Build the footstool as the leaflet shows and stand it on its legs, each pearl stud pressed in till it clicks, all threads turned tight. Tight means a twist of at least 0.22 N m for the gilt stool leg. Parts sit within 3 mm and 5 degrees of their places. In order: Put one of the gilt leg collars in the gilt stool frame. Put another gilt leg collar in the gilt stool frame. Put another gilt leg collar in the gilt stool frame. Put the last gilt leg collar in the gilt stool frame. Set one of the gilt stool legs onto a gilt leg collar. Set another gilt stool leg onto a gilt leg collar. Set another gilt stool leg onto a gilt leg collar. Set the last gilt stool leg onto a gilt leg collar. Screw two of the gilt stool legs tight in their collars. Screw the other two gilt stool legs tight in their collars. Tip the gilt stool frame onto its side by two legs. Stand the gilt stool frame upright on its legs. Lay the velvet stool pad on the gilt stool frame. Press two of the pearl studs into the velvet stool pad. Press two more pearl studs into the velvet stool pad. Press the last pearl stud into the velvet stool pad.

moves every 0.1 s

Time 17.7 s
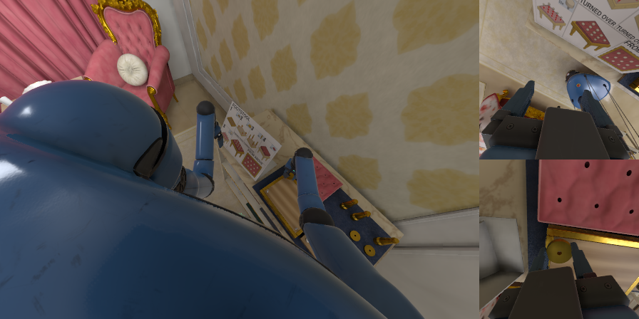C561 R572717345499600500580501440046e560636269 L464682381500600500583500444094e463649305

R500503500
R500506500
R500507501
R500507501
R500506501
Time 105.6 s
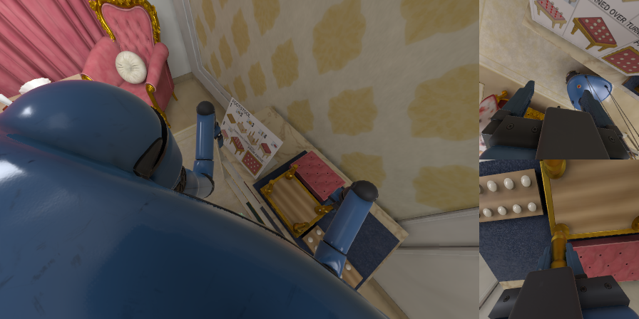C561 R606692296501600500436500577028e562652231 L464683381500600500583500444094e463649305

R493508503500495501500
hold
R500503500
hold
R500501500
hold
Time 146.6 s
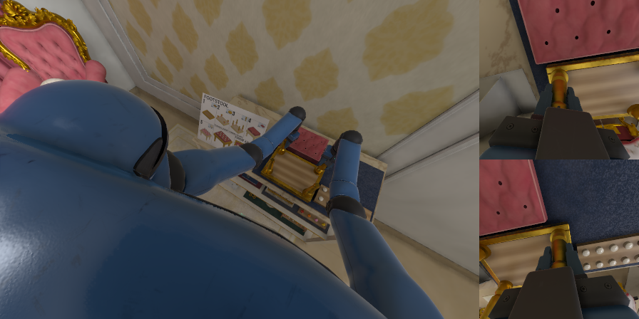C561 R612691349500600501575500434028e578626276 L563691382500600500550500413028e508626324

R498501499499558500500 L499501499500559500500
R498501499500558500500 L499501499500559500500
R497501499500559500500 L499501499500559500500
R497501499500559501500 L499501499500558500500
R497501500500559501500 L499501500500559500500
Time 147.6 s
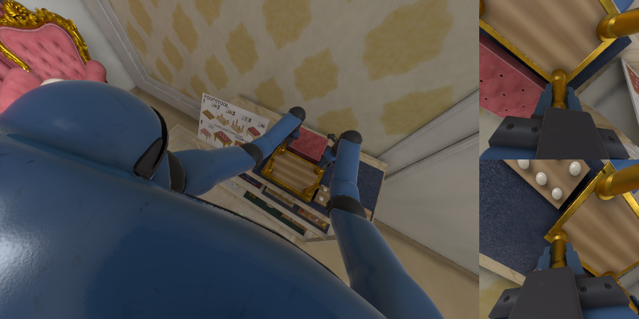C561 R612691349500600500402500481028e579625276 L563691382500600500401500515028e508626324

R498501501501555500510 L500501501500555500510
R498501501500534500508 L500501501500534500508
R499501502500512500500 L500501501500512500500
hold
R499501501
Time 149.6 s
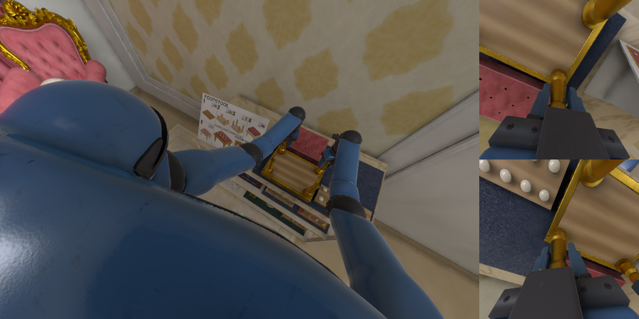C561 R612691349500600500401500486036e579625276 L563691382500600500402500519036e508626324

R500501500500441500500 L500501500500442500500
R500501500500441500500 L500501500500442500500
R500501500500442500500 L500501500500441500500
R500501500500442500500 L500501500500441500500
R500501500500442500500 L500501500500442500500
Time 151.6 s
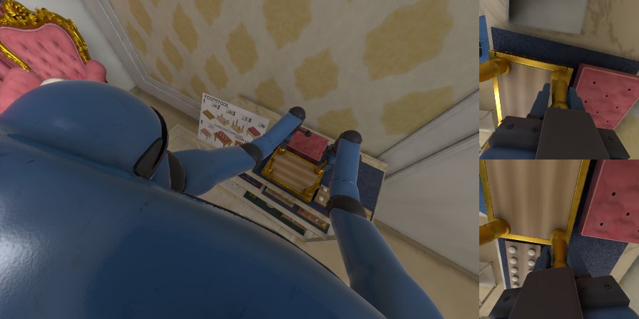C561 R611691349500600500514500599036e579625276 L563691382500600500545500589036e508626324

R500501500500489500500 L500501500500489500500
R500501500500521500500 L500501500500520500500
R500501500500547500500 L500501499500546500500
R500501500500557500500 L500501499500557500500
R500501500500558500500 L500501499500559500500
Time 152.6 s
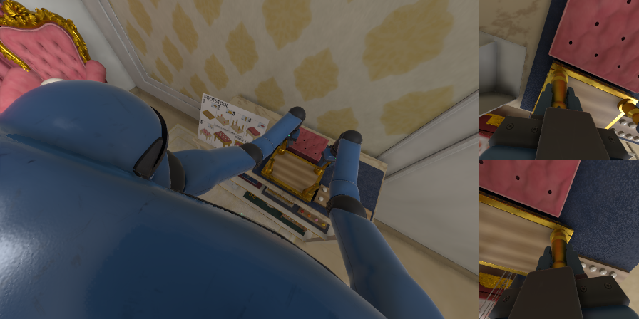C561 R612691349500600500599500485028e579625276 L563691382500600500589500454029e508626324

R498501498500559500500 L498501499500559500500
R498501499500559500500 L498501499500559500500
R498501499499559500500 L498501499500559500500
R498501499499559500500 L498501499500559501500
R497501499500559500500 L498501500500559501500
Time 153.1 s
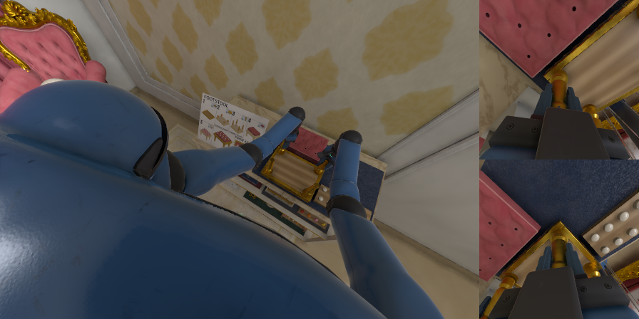C561 R612691349500600500530500404028e578625276 L563691382501600500497500400029e507626324

R497501499500559500500 L498501500500559500500
R497501500500559501500 L498501500500559500500
R497501500500559501500 L498501500500559500500
R497501501500559500500 L498501501500559500500
R497501501500558500500 L498501501501558500500
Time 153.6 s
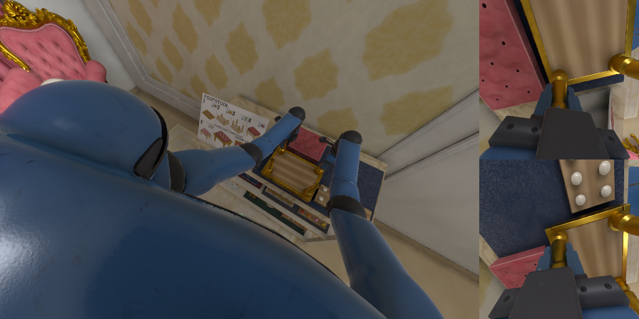C561 R612691349501600500426500432028e578625276 L563691382500600500409500460029e508626325

R498501501501559500500 L498501501501559500500
R498501501501559500500 L499501501500559500500
R498501502501555500510 L499501501500555500510
R498501502500534500508 L499501501500534500508
L499501501500512500500
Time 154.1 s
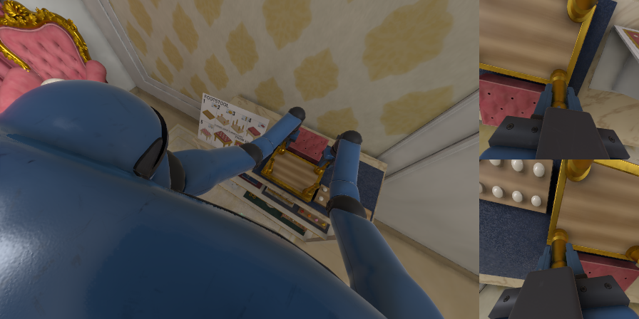C561 R612691349500600500402500522029e579625277 L563691382500600500415500552034e508626325

R499501502 L500501501
hold
R500501500501500500500
hold
hold
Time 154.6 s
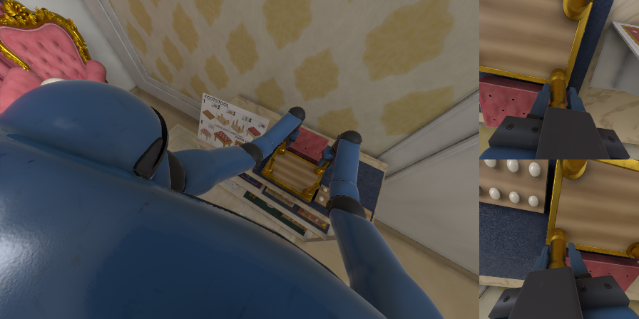C561 R611691349500600500403500523036e579626276 L563691382500600500415500553037e508626324

hold
hold
hold
R500501500500475500500 L500501500500475500500
R500501500500451500500 L500501500500450500500
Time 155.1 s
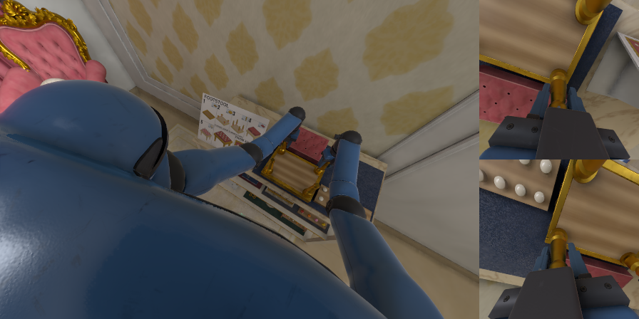C561 R611691349500600500400500497036e579626276 L563691382500600500404500530037e508626324

R500501500500443500500 L500501500500442500500
R500501500500442500500 L500501500500442500500
R500501500500441500500 L500501500500442500500
R500501500500441500500 L500501500500442500500
R500501500500441500500 L500501500500441500500
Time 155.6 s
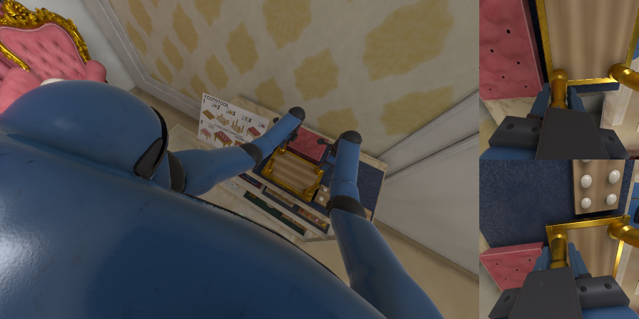C561 R611691349500600500458500409036e579625276 L563691382500600500431500428037e508626324

R500501500500442500500 L500501500500441500500
R500501500500442500500 L500501500500442500500
R500501500500442500500 L500501500500442500500
R500501500500441500500 L500501500500441500500
R500501500500441500500 L500501500500442500500
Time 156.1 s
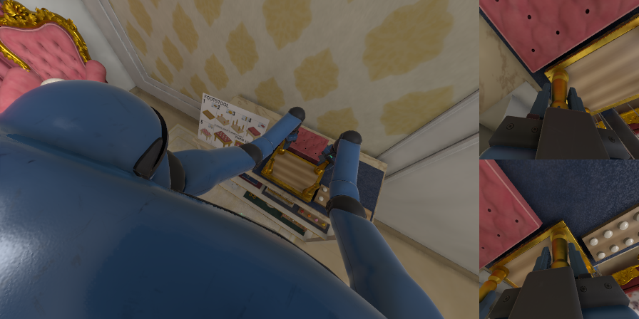C561 R611691349500600500563500423036e579625276 L563691382500600501535500406037e508626324

R500501500500442500500 L500501500500442500500
R500501500500442500500 L500501500499441500500
R500501500500441500500 L500501500500441500500
R500501500500441500500 L500501500500442500500
R500501500500442500500 L500501499500442500500
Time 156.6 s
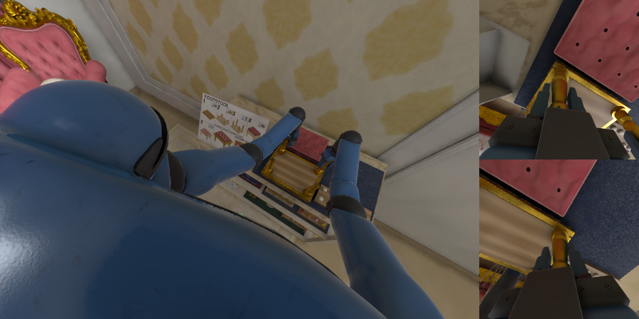C561 R611691349500600500597500523036e579625276 L563691382500600500599500490037e508626324

R500501500500442500500 L500501500500441500500
R500501500500442500500 L500501500500441500500
R500501500500441499500 L500501500500442500500
R500501500500441499500 L500501500500442500500
R500501500500446500464 L500501500500445500464
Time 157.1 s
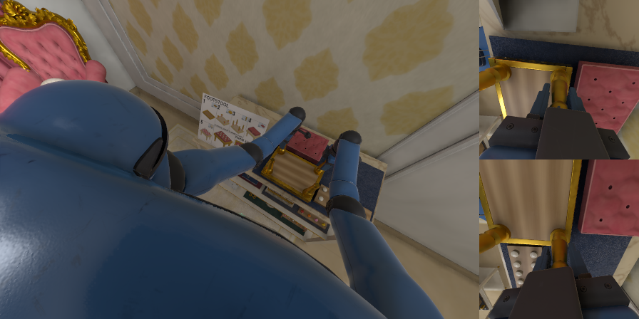C561 R611691349500600500523500597036e579625276 L563691382500600500554500584037e508626324

R500500500500465500500 L500501500501464500500
R500501500500489500500 L500501500501489500500
R500501500500519500500 L500501500500520500500
R500501500500544500500 L500501500500545500500
R500501500500555500500 L500501500500555500500
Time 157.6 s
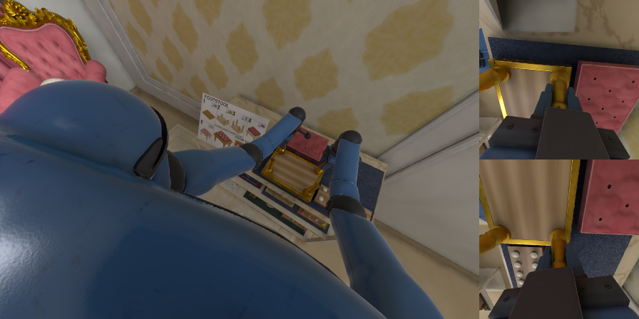C561 R612691349500600500535500594028e579625276 L563691382500600501564500577029e508626324

R500501500500557500500 L500501500499556500500
R500501499500557500500 L500501499499557500500
R499501499500557500500 L500501499500557500500
R499501499500557500500 L499501499500556500500
R499501499500557500500 L499501499500557500500
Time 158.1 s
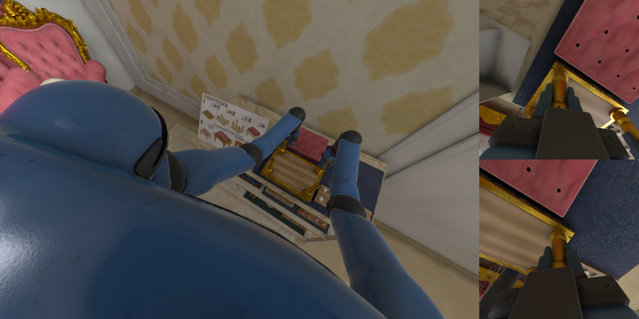C561 R611691349500600500600500502028e579625276 L563691382500600500595500470029e508626324

R499501499500557500500 L499501499500557500500
R499501499500556500500 L499501499500556500500
R499501499500556500500 L499501499500557500500
R498501499500557500500 L499501500500557500500
R498501499500557500500 L499501500500557500500
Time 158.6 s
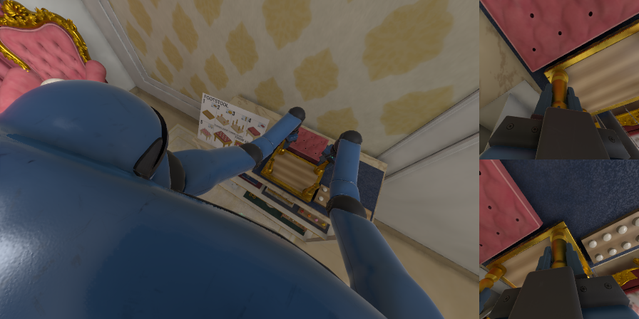C561 R612691349500600500549500413028e579625276 L563691382500600500519500402029e508626324

R498501499500557500500 L499501500500557500500
R498501499500556500500 L499501500500556500500
R498501500500556500500 L499501500500556500500
R498501500500557500500 L499501500500557500500
R498501500500557500500 L499501500500557500500
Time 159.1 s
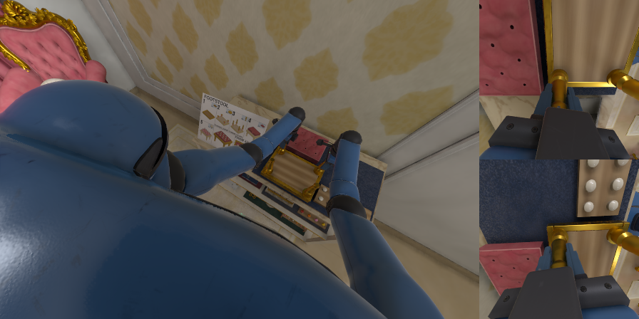C561 R612691349500600500447500415028e579625276 L563691382500600500422500437029e508626324

R498501500500556500500 L499501500500557500500
R498501500500556500500 L499501501500557500500
R498501501500557500500 L499501501500556500500
R498501501500553500510 L499501501500552500510
R499501501501533500508 L499501501500533500508
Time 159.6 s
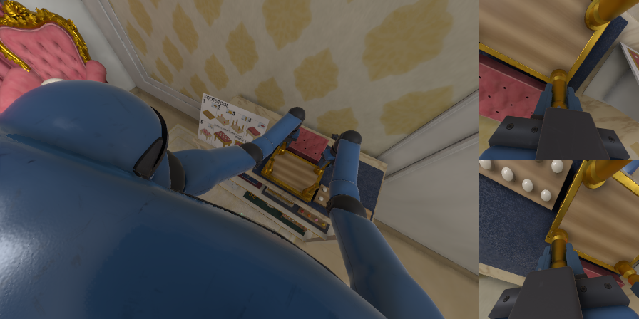C561 R612691349500600500400500500028e579625277 L563691382500600500405500532029e508626325

hold
hold
R499501501500500500500 L500501500500500500500
hold
hold
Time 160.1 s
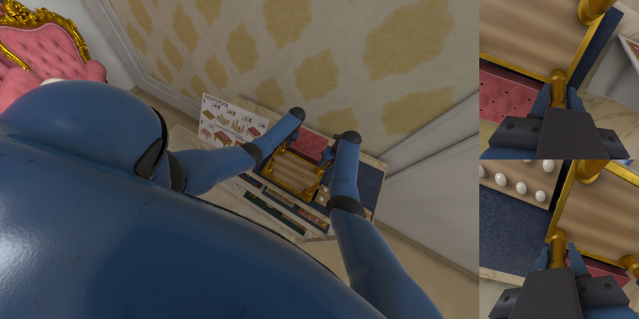C561 R611691349500600500400500504036e579625276 L563691382500600500407500536037e508626324

hold
hold
R500501500500475500500 L500501500500475500500
R500501500500450500500 L500501500500450500500
R500501500500442500500 L500501500500442500500
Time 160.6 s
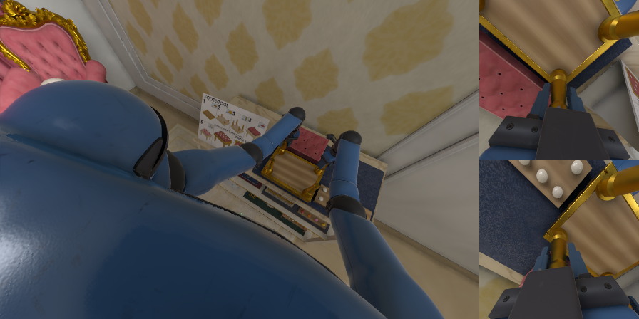C561 R612691349500600500410500457036e579625276 L563691382500600500401500489037e508626324

R500501500500442500500 L500501500500442500500
R500501500500442500500 L500501500500442500500
R500501500500441500500 L500501500500442500500
R500501500500441500500 L500501500500441500500
R500501500500442500500 L500501500500441500500
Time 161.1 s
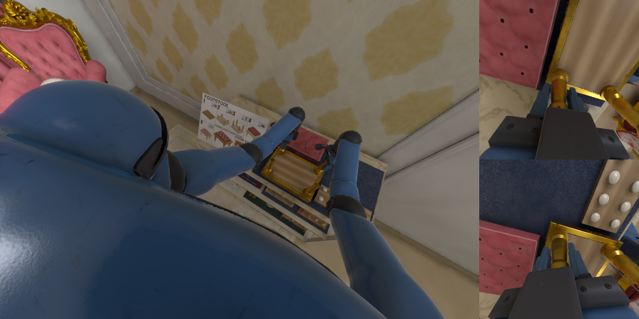C561 R612691349500600500499500400036e579625276 L563691382500600500466500406037e508626324

R500501500500442500500 L500501500500442500500
R500501500500441500500 L500501500500442500500
R500501500500441500500 L500501500500441500500
R500501500499442500500 L500501500500441500500
R500501500499442500500 L500501500500442500500
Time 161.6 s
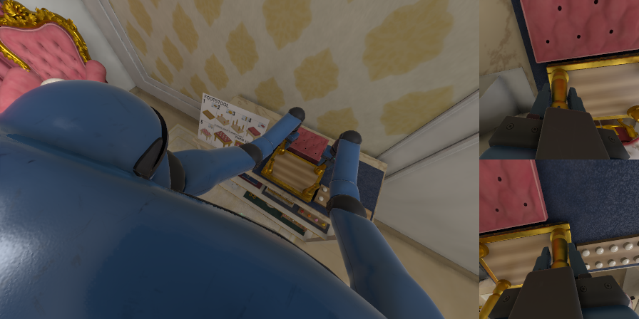C561 R612691349500600500589500454036e579625276 L563691382500600500570500428037e508626324

R500501500500442500500 L500501500500442500500
R500501500500441500500 L500501500500441500500
R500501500500441500500 L500501500500441500500
R500501500500442500500 L500501500500442500500
R500501500500442500500 L500500500500442500500
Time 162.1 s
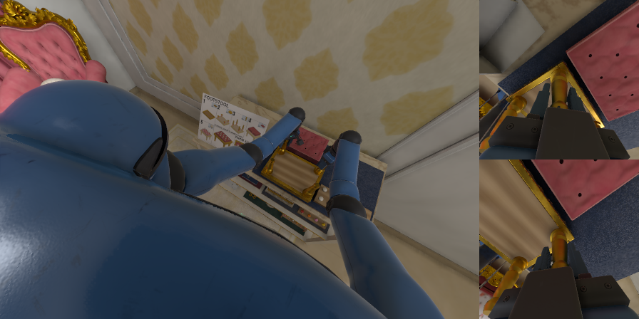C561 R612691349500600500580500560036e579625276 L563691382500600500595500531037e508626324

R500501500500441500500 L500500500500442500500
R500501500500441500500 L500501500500442499500
R500501500500442500500 L500501500500441499500
R500501500500446500464 L500501500500445500464
R499501500500464500500 L500501500500464500500
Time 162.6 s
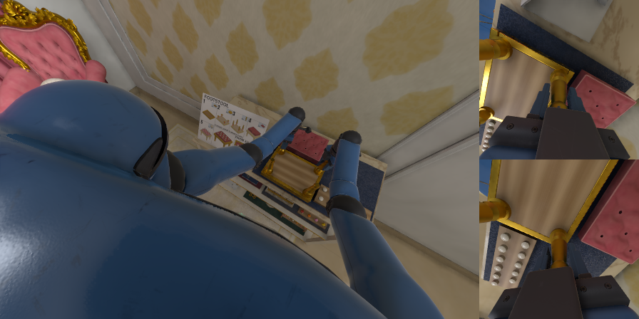C561 R612691349500600500488500599036e579625276 L563691382500600500521500598037e508626324

R500501500500489500500 L500501500500489500500
R500501500500521500500 L500501500500521500500
R500501500500546500500 L500501500500546500500
R500501500500557500500 L500501500500557500500
R500501500500559500500 L500501500500559500500
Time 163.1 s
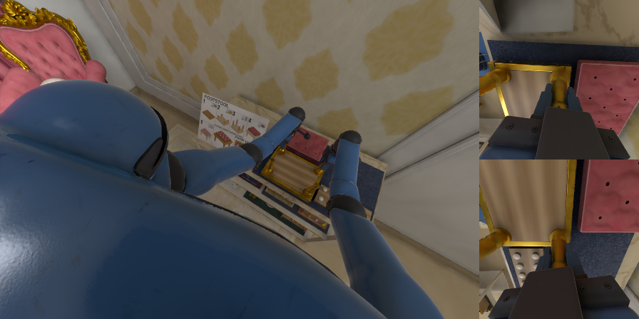C561 R611691349500600500549500587028e579625276 L563691382500600500575500567029e508626324

R500501499500559500500 L500501499500559500500
R500501499500559500500 L500501499500559500500
R500501499500559499500 L500501499500559500500
R499501499500559499500 L499501499500559500500
R499501499500559500500 L499501499500559500500
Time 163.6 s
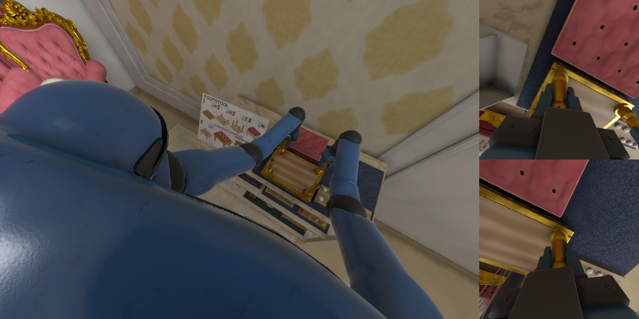C561 R612691349500600500600500493028e579625276 L563691382500600500592500462029e508626324

R499501499500559500500 L499501499500559500500
R499501499500559500500 L499501499500559500500
R498501499500559500500 L499501499500559500500
R498501499500559500500 L499501499500559500500
R498501499500559500500 L499501500500559500500
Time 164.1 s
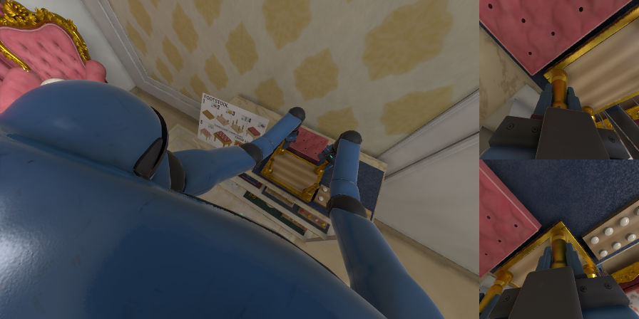C561 R612691349500600500537500407028e579625276 L563691382500600500505500400029e508626324

R498501499500558500500 L499501500500559500500
R498501499500558500500 L499501500500559500500
R498501500500559500500 L499501500500559500500
R498501500500559500500 L499501500500559500500
R498501500500559500500 L499501501500559500500
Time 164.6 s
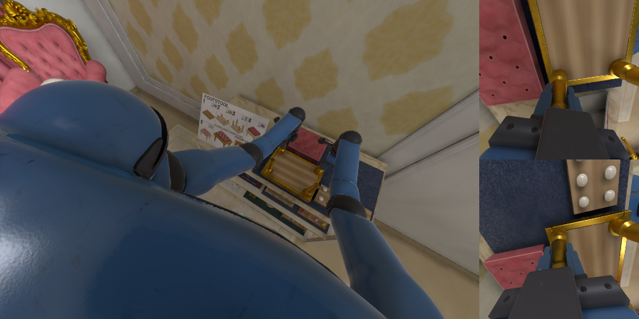C561 R612692349500600500433500426028e579625276 L563692382500600500412500452029e508626324

R498501501500557500500 L499501501500556500500
R498501501500546500500 L499501501500546500500
R499501501501533500500 L499502500500534500500
R499502500500523500500 L499502499500524500500
R499502499500516500500 L499503499500515500500
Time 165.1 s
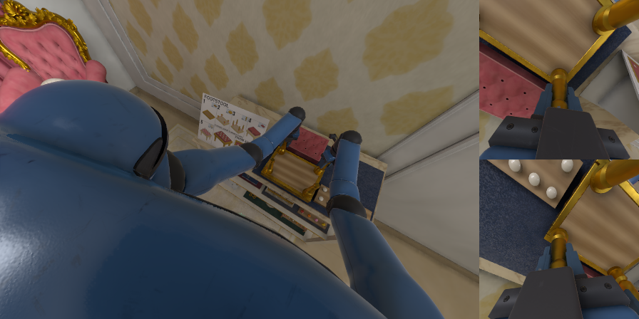C561 R612691349500600500401500483028e579625276 L563691382500600500401500516028e508626324

L499503499500508500500
R499502499500503500500
hold
hold
R499502500499510500500
